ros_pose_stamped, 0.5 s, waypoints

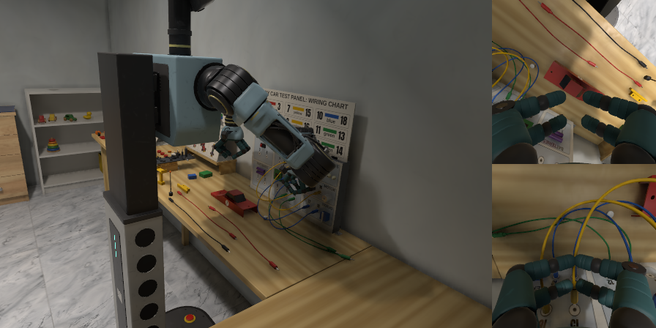R 449 -130 122, 1 0 -100, 1 100 0, 0, tips 19 -5 110, 19 8 110, -19 10 109, -19 -9 109. L 306 94 217, 0 0 -100, -57 82 0, 19, tips 19 18 109, 19 -17 109, -19 -17 109, -19 17 109. Base. Camera -366 -887 593, 57 76 -31, 81 -59 5
right_pose: {position: {x: 0.4488, y: -0.1297, z: 0.1215}, orientation: {x: 0.004, y: 1.000, z: 0.000, w: 0.007}}
right_gripper: {position: 0.0000}
right_thumb: {thumb_x: 0.0186, thumb_y: -0.0054, thumb_z: 0.1097}
right_index: {index_x: 0.0186, index_y: 0.0076, index_z: 0.1097}
right_middle: {middle_x: -0.0186, middle_y: 0.0096, middle_z: 0.1088}
right_ring: {ring_x: -0.0186, ring_y: -0.0093, ring_z: 0.1087}
left_pose: {position: {x: 0.3059, y: 0.0944, z: 0.2167}, orientation: {x: 0.299, y: -0.954, z: 0.002, w: 0.000}}
left_gripper: {position: 0.0185}
left_thumb: {thumb_x: 0.0186, thumb_y: 0.0176, thumb_z: 0.1092}
left_index: {index_x: 0.0186, index_y: -0.0171, index_z: 0.1091}
left_middle: {middle_x: -0.0186, middle_y: -0.0170, middle_z: 0.1092}
left_ring: {ring_x: -0.0186, ring_y: 0.0174, ring_z: 0.1090}
base: {forward: 0.0000, left: 0.0000, turn_left: 0.000}

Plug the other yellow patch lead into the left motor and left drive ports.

right_pose: {position: {x: 0.4616, y: -0.1293, z: 0.1209}, orientation: {x: 0.003, y: 1.000, z: 0.000, w: 0.012}}
right_thumb: {thumb_x: 0.0186, thumb_y: -0.0022, thumb_z: 0.1073}
right_index: {index_x: 0.0186, index_y: 0.0030, index_z: 0.1069}
right_middle: {middle_x: -0.0186, middle_y: 0.0077, middle_z: 0.1074}
right_ring: {ring_x: -0.0186, ring_y: -0.0072, ring_z: 0.1075}
left_pose: {position: {x: 0.3060, y: 0.0945, z: 0.2167}, orientation: {x: 0.299, y: -0.954, z: 0.002, w: 0.000}}
left_gripper: {position: 0.0186}
left_thumb: {thumb_x: 0.0186, thumb_y: 0.0179, thumb_z: 0.1094}
left_index: {index_x: 0.0186, index_y: -0.0173, index_z: 0.1086}
left_middle: {middle_x: -0.0186, middle_y: -0.0169, middle_z: 0.1092}
left_ring: {ring_x: -0.0186, ring_y: 0.0175, ring_z: 0.1088}
base: {forward: 0.0001, left: 0.0000, turn_left: 0.000}
